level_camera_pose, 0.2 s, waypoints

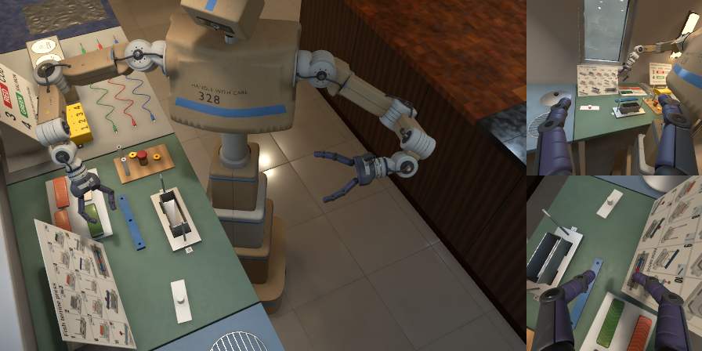R -487 1311 880, 37 86 -35, -69 0 -72, 56, tips 0 -37 146, 0 36 147. L 205 1079 864, -99 14 -10, -13 -19 97, 126, tips 0 75 146, 0 -74 147. Base. Camera 1528, 2 78 62, 100 -3 0
R378828470537586465431500428056t500500500i500500500 L551770466401514490487481597126t500500500i500500500 B500500500

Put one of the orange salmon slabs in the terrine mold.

R366836476533587462425500434056
